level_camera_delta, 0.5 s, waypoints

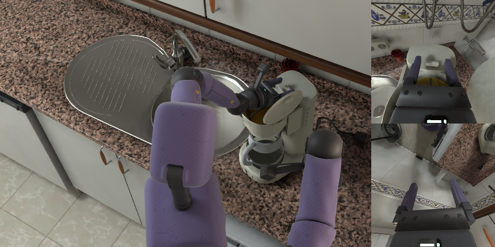R 160 982 537, 0 100 0, -8 0 100, 68. L 167 1264 1068, 82 25 51, 53 0 -85, 48. Camera 1625, -8 80 60, 99 10 0

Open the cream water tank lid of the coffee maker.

R500500500 L510514507500500500500
